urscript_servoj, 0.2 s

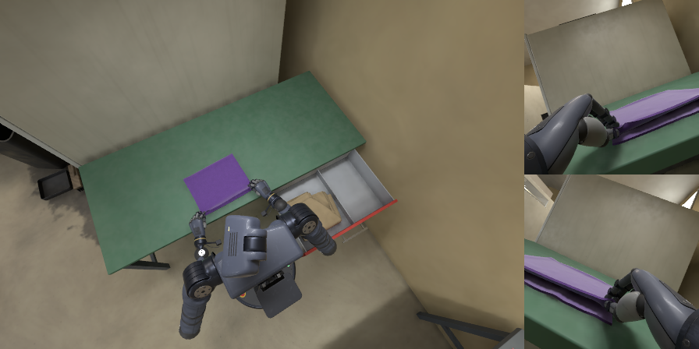R joints -32 19 -8 122 10 -2 14, 415 -165 853, 66 34 -67, 70 3 71, 0, tips 16 43 123, 21 56 126, 4 53 124, -13 49 122, -27 51 109. L joints -30 31 -20 122 -88 -14 122, 399 144 854, 65 -40 -64, -71 -2 -71, 0, tips 13 -39 125, 21 -53 126, 5 -53 127, -12 -47 122, -28 -49 109. Torso joints 721. Base. Camera -20 26 2183, 33 -20 -92, -50 -87 1
servoj([-0.5621, 0.3383, -0.1408, 2.1211, 0.1765, -0.0420, 0.2505]) # right
rq_move(255) # right
set_thumb([0.016, 0.043, 0.123]) # right
set_index([0.021, 0.056, 0.126]) # right
set_middle([0.004, 0.053, 0.124]) # right
set_ring([-0.013, 0.049, 0.122]) # right
set_little([-0.027, 0.051, 0.109]) # right
servoj([-0.5305, 0.5457, -0.3509, 2.1274, -1.5349, -0.2504, 2.1220]) # left
rq_move(255) # left
set_thumb([0.013, -0.039, 0.125]) # left
set_index([0.021, -0.053, 0.126]) # left
set_middle([0.005, -0.053, 0.127]) # left
set_ring([-0.012, -0.047, 0.122]) # left
set_little([-0.028, -0.049, 0.109]) # left
set_torso([0.721])
set_base([0.000, 0.000, 0.0000])

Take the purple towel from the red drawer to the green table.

servoj([-0.5709, 0.3410, -0.1414, 2.1085, 0.1763, -0.0214, 0.2499]) # right
set_thumb([0.018, 0.061, 0.115]) # right
set_index([0.020, 0.043, 0.121]) # right
set_middle([0.005, 0.049, 0.123]) # right
set_ring([-0.013, 0.050, 0.122]) # right
servoj([-0.5284, 0.5451, -0.3588, 2.1147, -1.5766, -0.2567, 2.1618]) # left
set_thumb([0.017, -0.065, 0.114]) # left
set_index([0.019, -0.036, 0.119]) # left
set_middle([0.005, -0.044, 0.122]) # left
set_little([-0.028, -0.050, 0.109]) # left
